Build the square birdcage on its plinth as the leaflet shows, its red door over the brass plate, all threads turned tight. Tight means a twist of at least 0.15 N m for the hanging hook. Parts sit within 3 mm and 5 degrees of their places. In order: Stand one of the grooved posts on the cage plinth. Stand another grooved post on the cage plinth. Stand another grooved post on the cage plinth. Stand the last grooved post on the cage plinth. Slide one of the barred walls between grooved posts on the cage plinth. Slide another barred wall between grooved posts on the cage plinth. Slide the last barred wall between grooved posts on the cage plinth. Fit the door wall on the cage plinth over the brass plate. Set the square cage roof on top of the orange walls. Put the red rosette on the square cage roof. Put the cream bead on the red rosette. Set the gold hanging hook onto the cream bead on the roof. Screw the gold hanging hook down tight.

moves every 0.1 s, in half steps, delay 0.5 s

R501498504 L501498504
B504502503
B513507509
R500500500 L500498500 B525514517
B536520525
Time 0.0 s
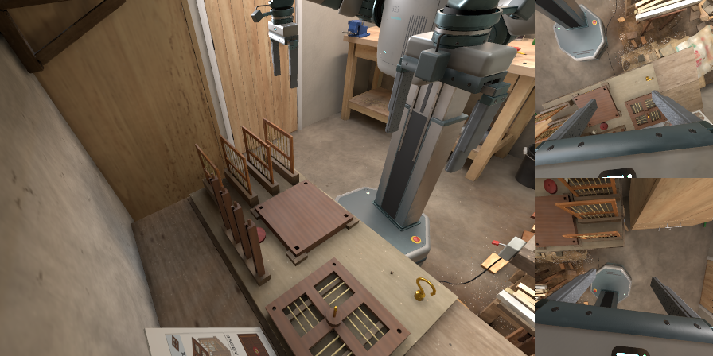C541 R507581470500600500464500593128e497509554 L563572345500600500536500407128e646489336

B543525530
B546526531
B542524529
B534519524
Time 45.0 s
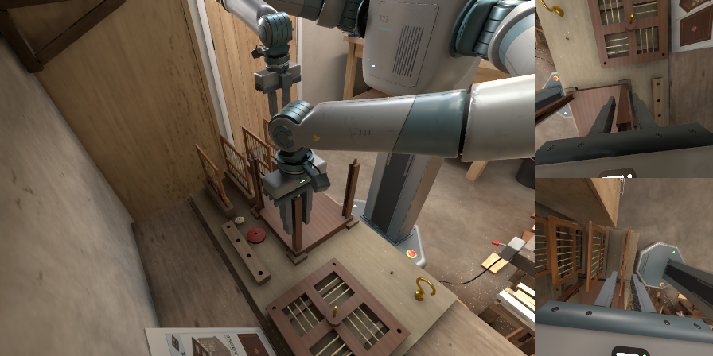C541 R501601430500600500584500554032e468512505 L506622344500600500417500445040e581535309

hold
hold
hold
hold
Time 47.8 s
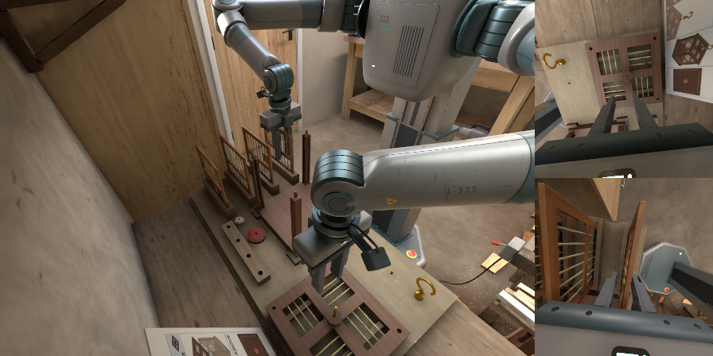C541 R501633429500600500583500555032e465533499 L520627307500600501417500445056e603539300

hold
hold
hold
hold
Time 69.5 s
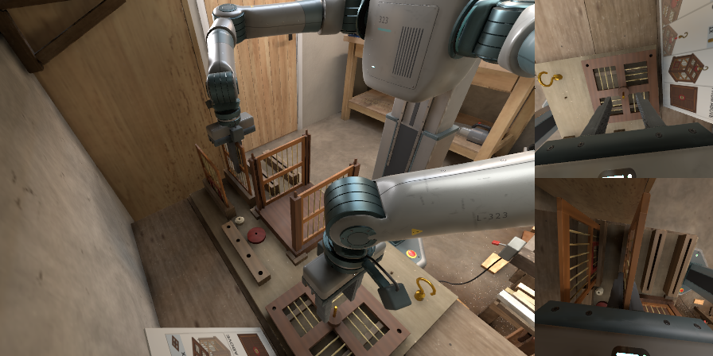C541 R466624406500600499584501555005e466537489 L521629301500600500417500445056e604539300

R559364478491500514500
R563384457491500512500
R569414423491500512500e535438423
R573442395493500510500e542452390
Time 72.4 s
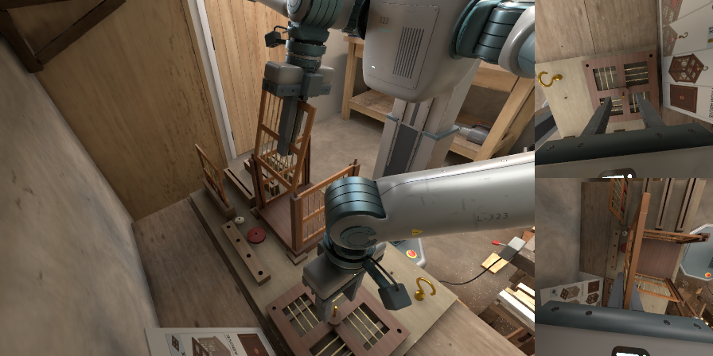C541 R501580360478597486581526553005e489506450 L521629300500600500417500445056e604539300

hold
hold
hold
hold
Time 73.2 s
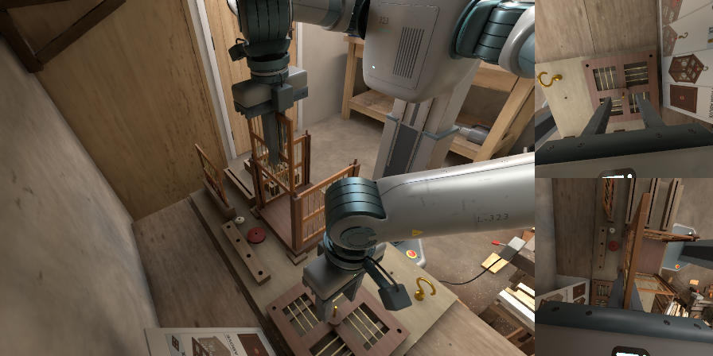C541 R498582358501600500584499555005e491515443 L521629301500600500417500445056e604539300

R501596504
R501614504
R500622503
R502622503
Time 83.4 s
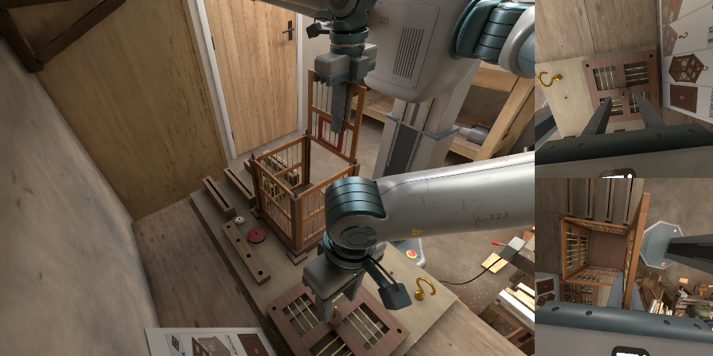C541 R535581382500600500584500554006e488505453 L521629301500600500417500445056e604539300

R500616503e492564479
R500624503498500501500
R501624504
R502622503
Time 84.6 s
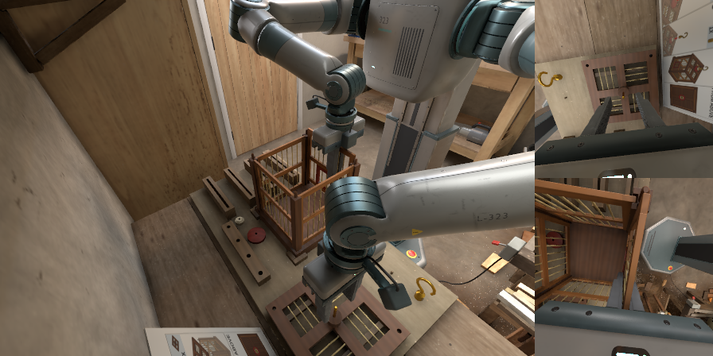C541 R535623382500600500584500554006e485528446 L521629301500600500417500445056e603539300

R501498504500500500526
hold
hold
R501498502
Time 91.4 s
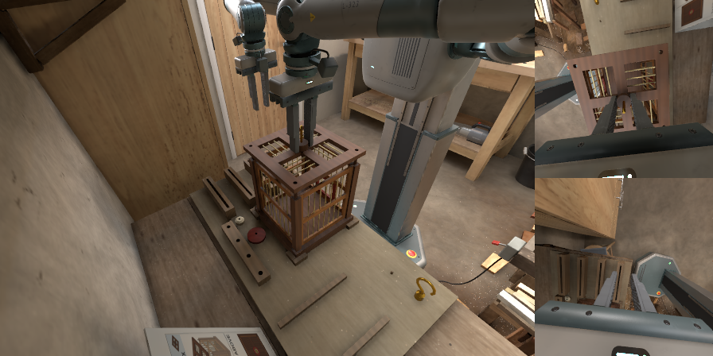C541 R485598458500600500583500555032e472521542 L512587376499600500417500445031e574511318

L503500498
hold
hold
hold
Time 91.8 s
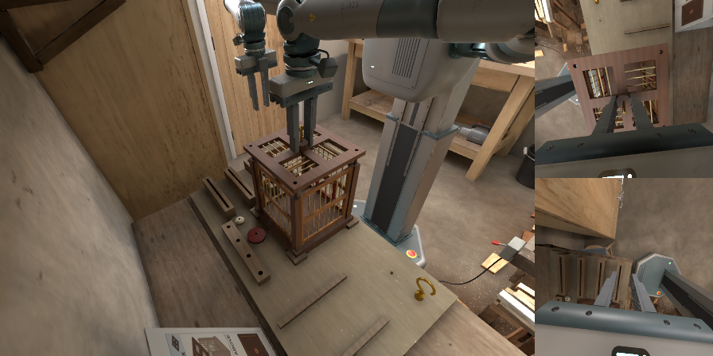C541 R485598458500600500583500555032e472521542 L512587376499600500416500445031e574511318

L504502499502502499500
L506508498
L503512498
L503512498
L503510500
L503506500
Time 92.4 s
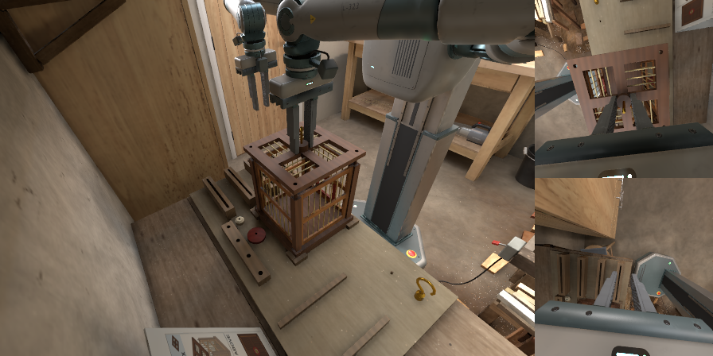C541 R485598458500600500583500555032e472521542 L512588376499600500416500445031e574512317

L503502500
hold
L503498500
hold
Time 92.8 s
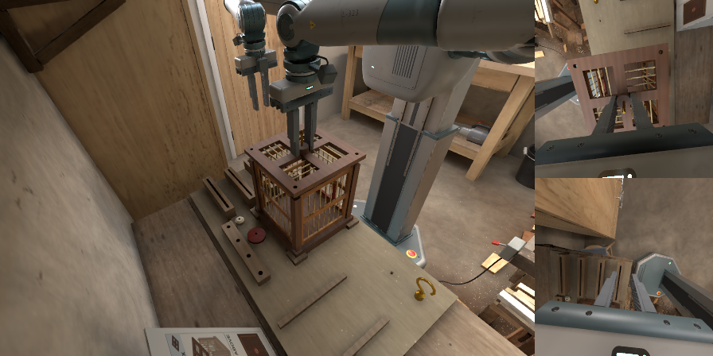C541 R485598458500600500583500555032e472521542 L512590375500600501416501446031e574513317

hold
L503506500
L503514500
L503516500
L503512500
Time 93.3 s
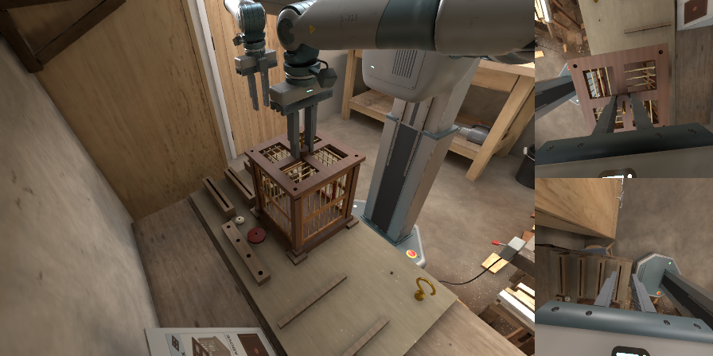C541 R485598458500600500583500555032e472521542 L513591375500600501416501446031e574514317

hold
hold
hold
hold
L503500500502500499525
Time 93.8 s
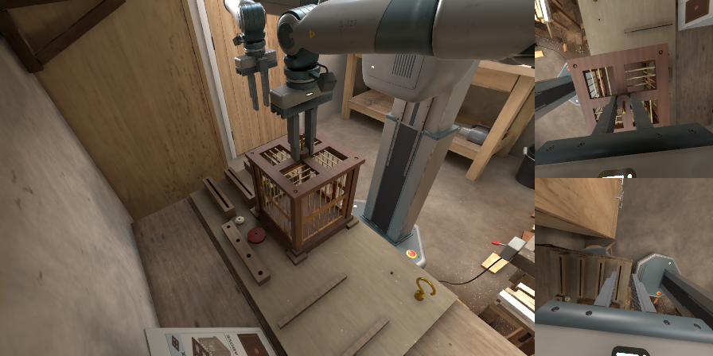C541 R485598458500600500583500555032e472521542 L513593375500600501416501446031e574515317

hold
hold
hold
hold
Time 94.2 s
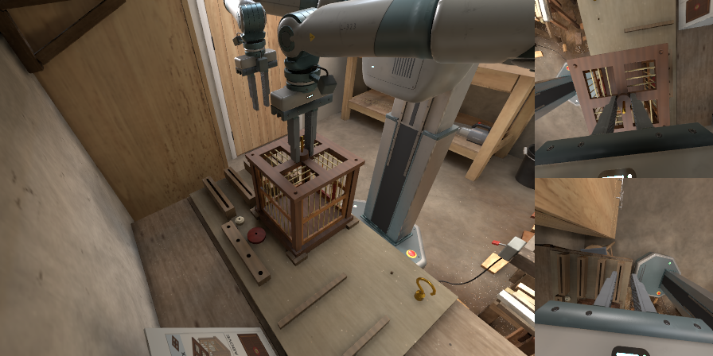C541 R485598458500600500583500555032e472521542 L513594375500600501416500446031e574515317

hold
L503484500
L502468496500504500500
L498452474501520502500
L488448451503540500500e524488489
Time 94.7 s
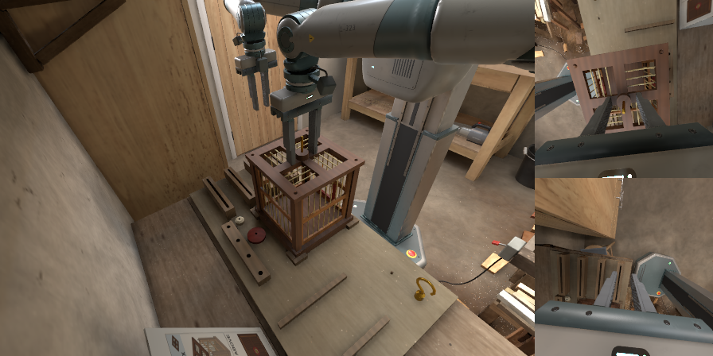C541 R485598458500600500583500555032e472521542 L513594375500600501416501446056e573516317

L460458427504560502500
L427476417506572501500
L396494418506576501500
L378510425507578500500e433540533
L371530439507578500500
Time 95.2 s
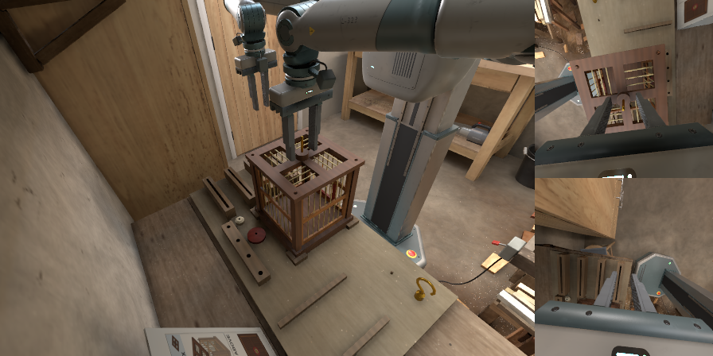C541 R485598459500600500583500555032e472521542 L512589373500600502413501451056e576514315

L378550452508576501516
L402582474508572501500
L428610492510566500500
L457634510510558500500e438592544
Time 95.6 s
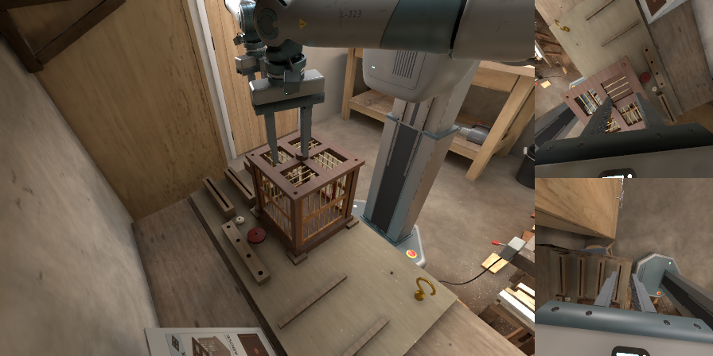C541 R485598458500600500583500555032e472522542 L499585360502600505401502490056e572518317

L478648521510550500500e457590535
L495654529509542498500
L504650532507536500500
L509634528506526498500
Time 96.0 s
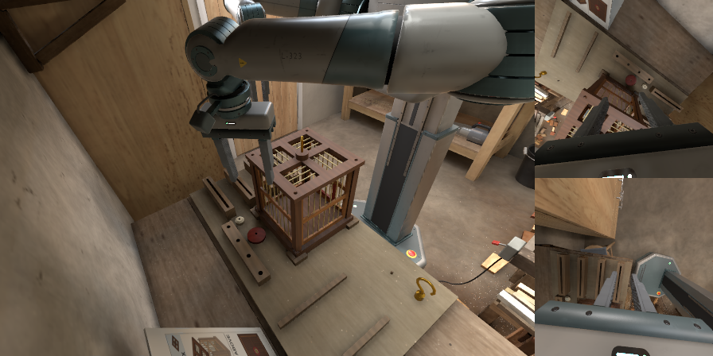C541 R485598459500600500583500555032e472521542 L480594352506599510406502533072e557529326

L511614524504516499500e485572524
L512584516e490548517
L510556510
L508528507
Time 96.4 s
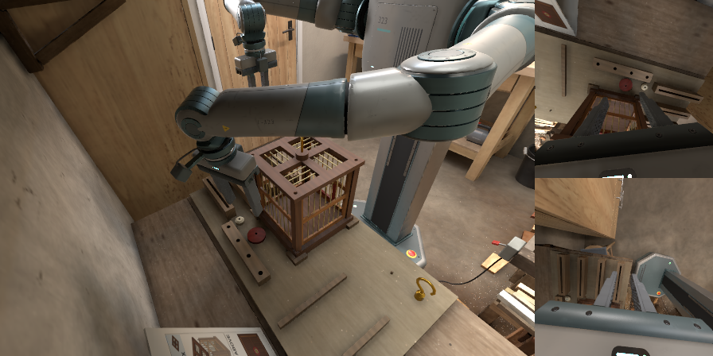C541 R485598458500600500583500555032e472521542 L475619355511598514419501559072e551545331

hold
L503500500
hold
hold
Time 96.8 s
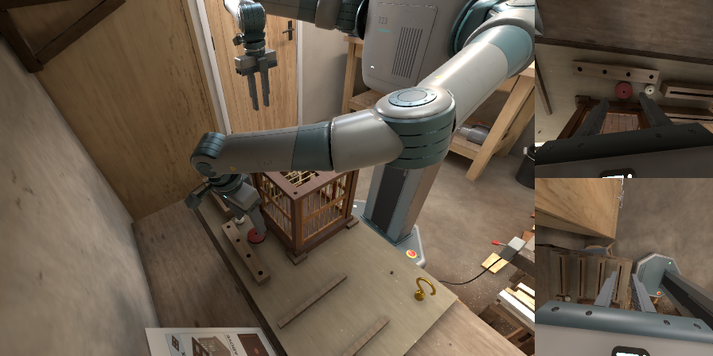C541 R485598458500600500583500555032e472521542 L476637359514598515425500566072e550553333

L507514502
L508530504
L510546507
L509548508
L508540507
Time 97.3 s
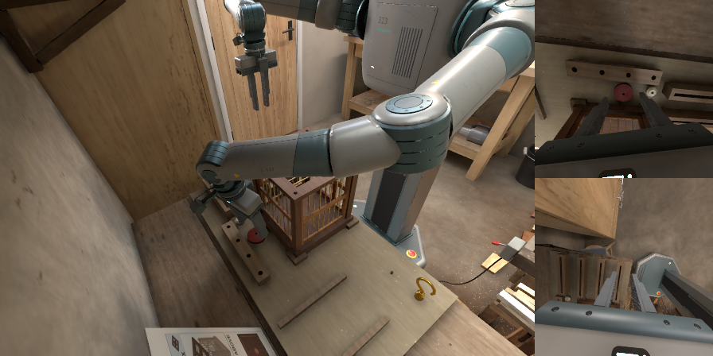C541 R485598459500600500583500555032e472521542 L477641359513598515425500566072e550555334

L506528505
hold
hold
hold
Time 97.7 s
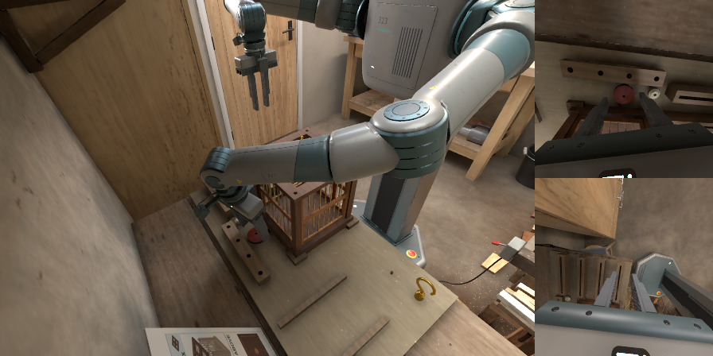C541 R485598459500600500583500555032e472521542 L478646360514598515425500566072e550558334

L504498499498500501460
L504498499498500501460
L503498500498500501460
L503498500501500502490
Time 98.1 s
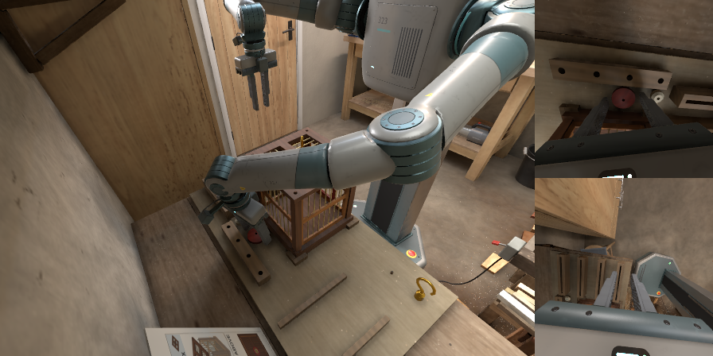C541 R485598458500600500583500555032e472521542 L478651361514598515425500566072e550561335

L503498500501500502490
L503498500500500500490
hold
hold
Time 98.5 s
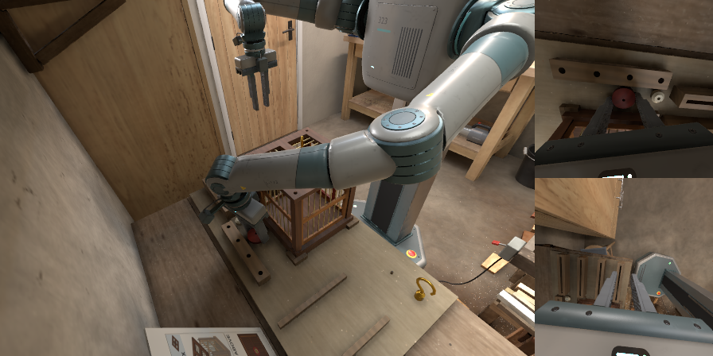C541 R485598458500600500583500555032e472521542 L478651361513598514425500566053e550561334

hold
hold
hold
L500480497
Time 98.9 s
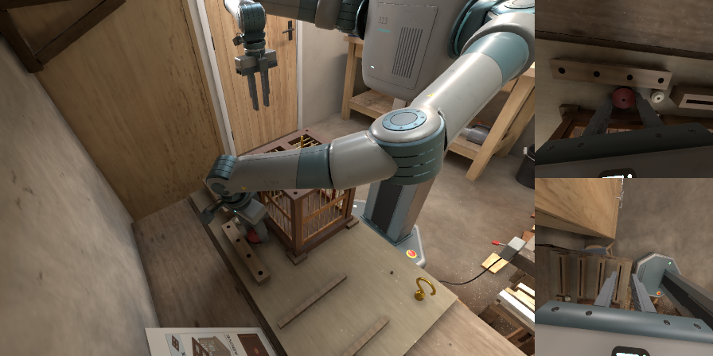C541 R485598458500600500583500555032e472521542 L478651361513598514425500566053e550561335

L498460494
L493424490501496502500e500460493
L489398488501488502500e500444490
L483370490504472502500e508430484
L478352494506456505500e512424479
L475342497508444507500e516420475
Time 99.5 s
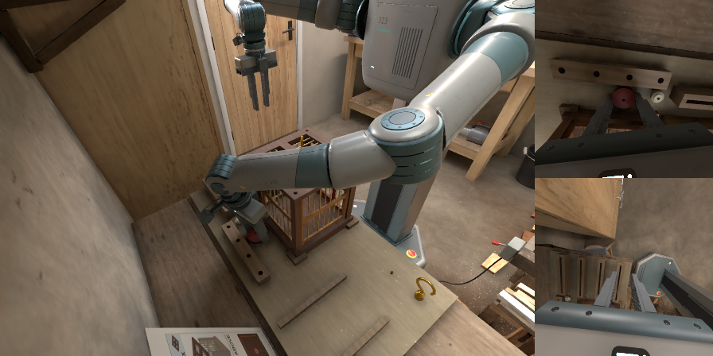C541 R485598458500600500583500555032e472521542 L478650361513598514425500566053e550560334

L476340501506436508500
L485340506506430508500
L498342517506426511500e540418467
L524358532506424511500e559416458
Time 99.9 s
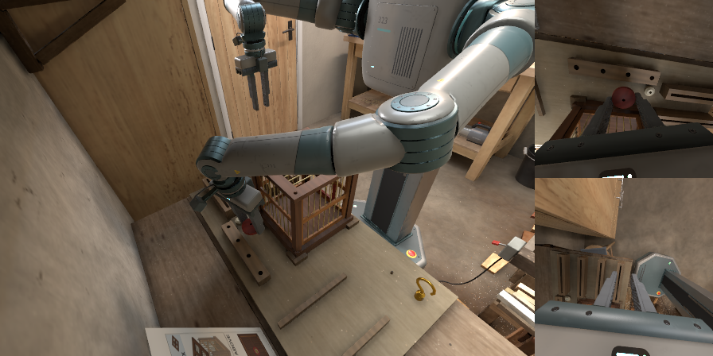C541 R485598458500600500583500555032e472521542 L476635360511598516421499562053e551552332

L552378549503424510500e569420455
L582406566503426508500e575428456
L604426574504432505500
L618436576503438500500
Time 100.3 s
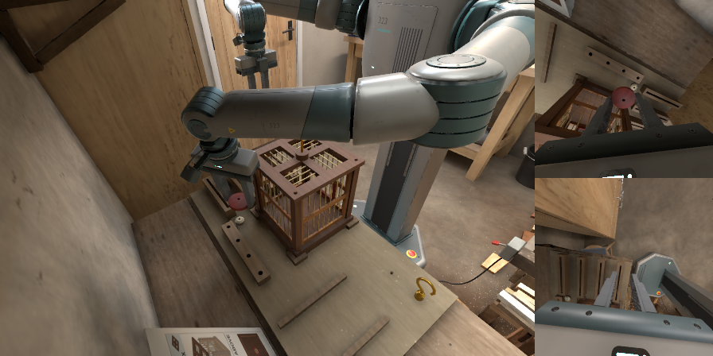C541 R485598458500600500583500555032e472521542 L471606360498598521403493525053e557534325

L623440570504444495500
L620442549504454489500e547442489
L612452526507466482500e544454489
L596472498507480480500
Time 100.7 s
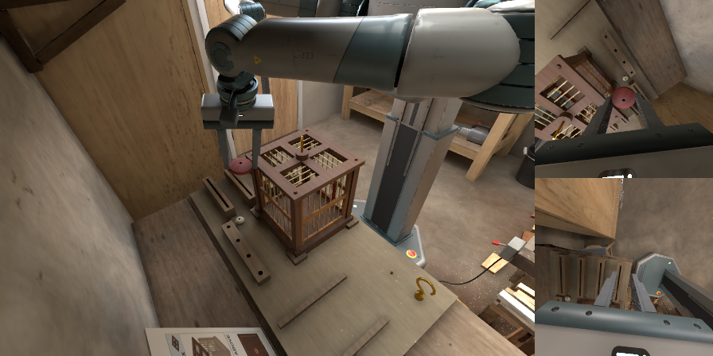C541 R485598458500600500583500555032e472521542 L480586368482597518403486481053e570521317

L577492479508490477500
L550512477
L526520485503500490500
L511518494
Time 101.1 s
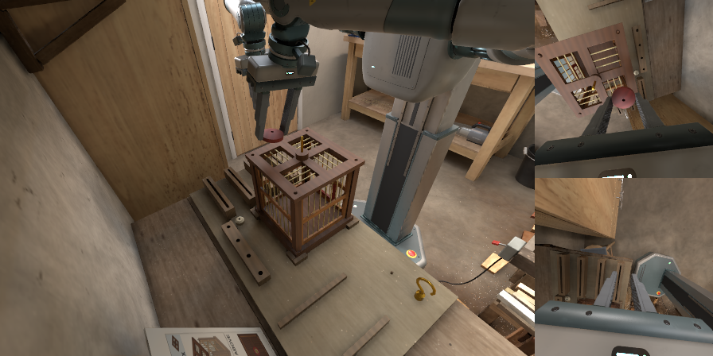C541 R485598459500600500583500555032e472521542 L500575379479597513414488451053e580510314

hold
hold
hold
hold
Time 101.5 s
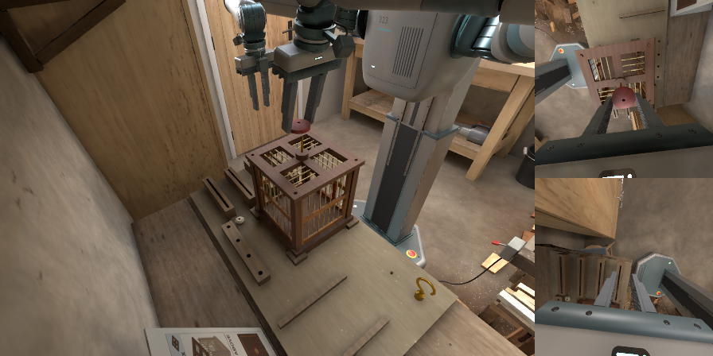C541 R485598458500600500583500555032e472521542 L511574377488598516416498445053e585510312

hold
L501504502
L501510502
L502514503
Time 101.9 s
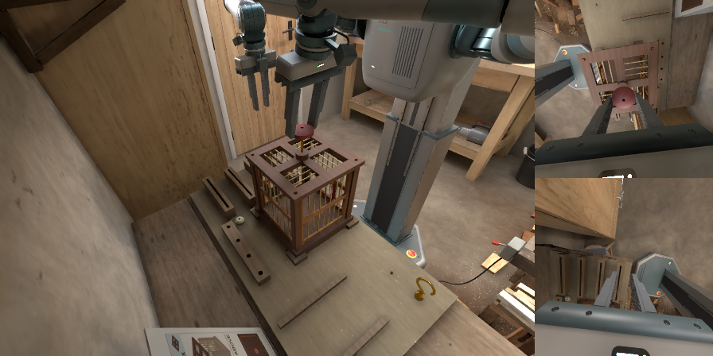C541 R485598458500600500583500555032e472521542 L512576376489598516416500445053e585512311

L503512500
L503510500
L503508500
L503506500
hold
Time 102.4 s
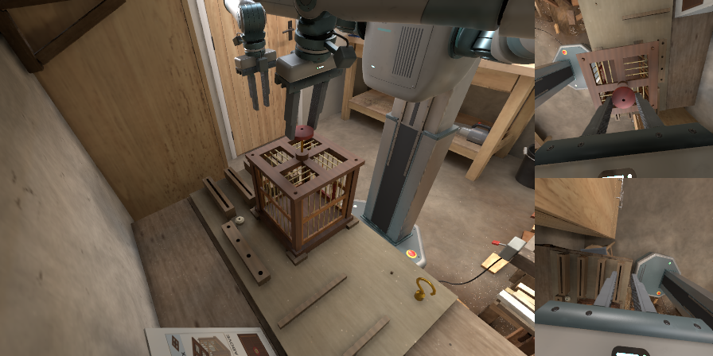C541 R485598458500600500583500555032e472521542 L512578376489598516416500445053e584512311

L503500500
hold
hold
L503512500
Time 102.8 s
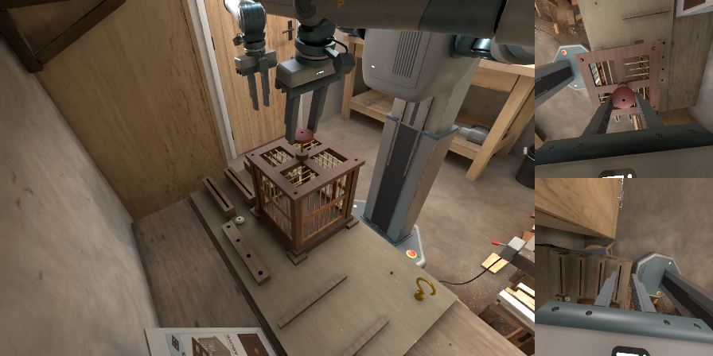C541 R485598458500600500583500555032e472521542 L512579376489598516416500445053e584513311

L503526500
L503542500
L503546500
L503538500e493516500
L503528500
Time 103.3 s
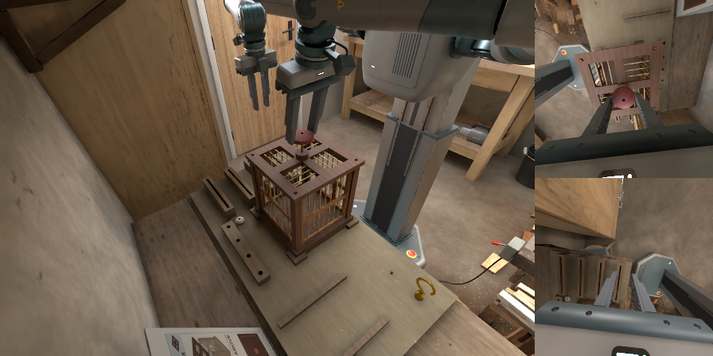C541 R485598458500600500583500555032e472521542 L512580376489598516416500445053e584514311

L503514500500500500500
hold
L503500500
hold
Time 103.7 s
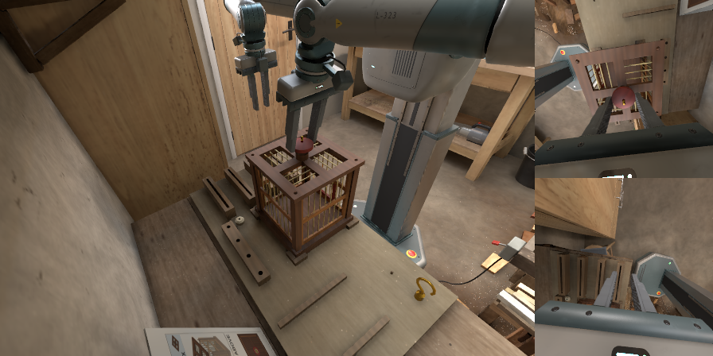C541 R485598458500600500583500555032e472521542 L512587376489598516416500445053e584517310

hold
L503500500500500500521
hold
hold
hold
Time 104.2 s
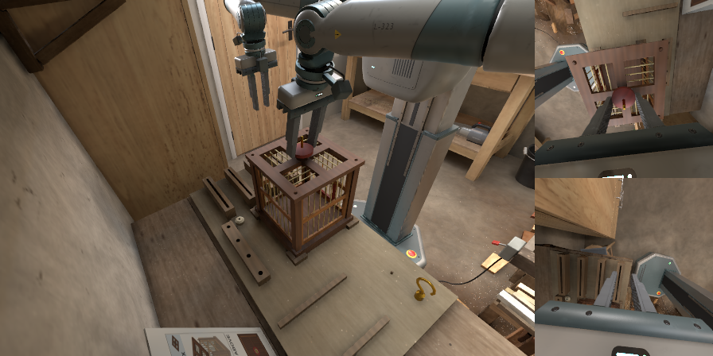C541 R485598458500600500583500555032e472521542 L512589376489598516416500445053e584518310

hold
hold
L501484502
L498470504500502500500
L478458517502510496500
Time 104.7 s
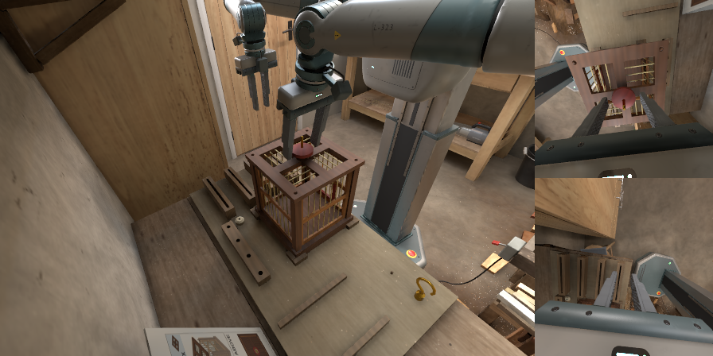C541 R485598458500600500583500555032e472521542 L512590376490598516416500445074e583518310

L453460528504524495500
L414472525504544492500
L384490512501562492500
L366508489497576492500e372528587
L360520468492584496461e375530597
L364536453488590501500e380536603
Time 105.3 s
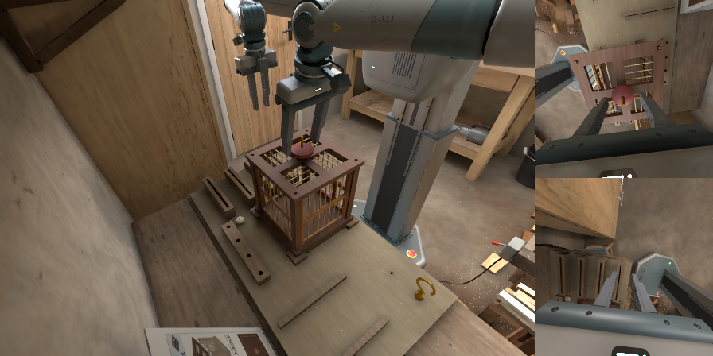C541 R485598458500600500583500555032e472521542 L510585377491598517415501448074e580516313

L373552448486596505500e391544605
L393582455486596508500e410558593
L416610468487594512500e430570573
L444634485490586513500e459580546
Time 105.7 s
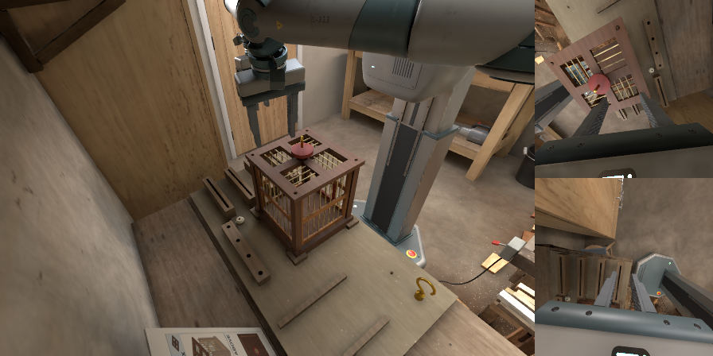C541 R485598458500600500583500555032e472521542 L494583379501598519403506476074e565519322

L469648499491578514500e475586524
L490654510494568515500e491584504
L504654519495560514500
L510638520497544512500
